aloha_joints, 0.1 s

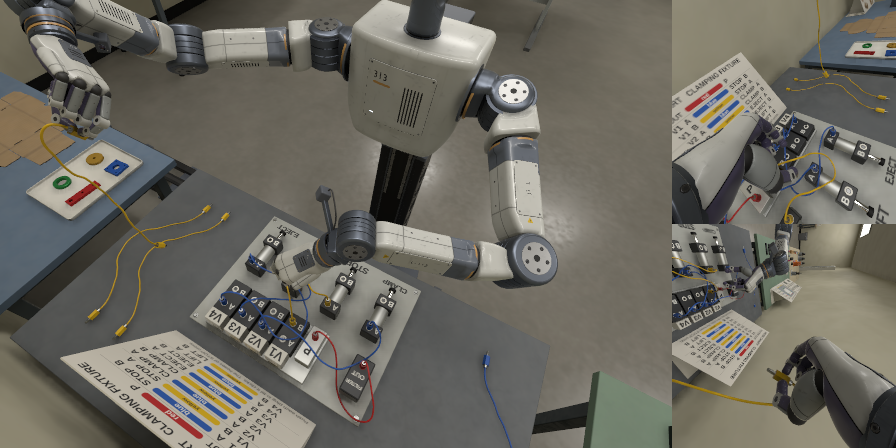R joints 86 54 -41 72 108 -82 -93, 646 -343 513, 76 13 -64, -14 99 4, 3, tips 18 34 106, 19 57 108, 7 45 63, -10 43 56, -22 42 51. L joints 67 29 -70 100 67 -61 38, 539 -34 204, -20 -28 -94, -81 58 0, 21, tips 15 -22 124, 15 -72 125, 7 -43 74, -9 -40 66, -21 -39 59. Torso joints 764. Base. Camera 814 210 897, -51 -26 -82, -50 87 3
[1.174, 0.502, -1.218, 1.751, 1.170, -1.058, 0.667, 0.21, 0.015, -0.022, 0.124, 0.015, -0.072, 0.125, 0.007, -0.043, 0.074, -0.009, -0.040, 0.066, -0.021, -0.039, 0.059, 1.505, 0.942, -0.720, 1.261, 1.877, -1.433, -1.622, 0.03, 0.018, 0.034, 0.106, 0.019, 0.057, 0.108, 0.007, 0.045, 0.063, -0.010, 0.043, 0.056, -0.022, 0.042, 0.051, 0.764, 0.000, 0.000, 0.000]

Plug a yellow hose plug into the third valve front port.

[1.181, 0.487, -1.220, 1.770, 1.125, -1.078, 0.744, 0.22, 0.015, -0.022, 0.124, 0.015, -0.072, 0.125, 0.007, -0.044, 0.074, -0.009, -0.040, 0.066, -0.021, -0.039, 0.058, 1.564, 0.912, -0.700, 1.260, 1.902, -1.501, -1.607, 0.00, 0.019, 0.045, 0.100, 0.021, 0.046, 0.101, 0.007, 0.046, 0.063, -0.010, 0.043, 0.056, -0.021, 0.041, 0.052, 0.763, 0.000, 0.000, 0.000]
